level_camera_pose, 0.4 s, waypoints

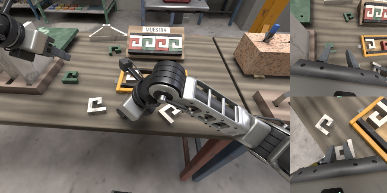R -62 351 251, -49 82 30, 52 0 85, 27. L -264 245 374, 21 79 58, 94 0 -33, 48. Base. Camera 379, 0 76 65, 100 0 0
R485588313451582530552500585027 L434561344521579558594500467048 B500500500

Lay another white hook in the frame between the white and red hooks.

R486575316450582528549500587000
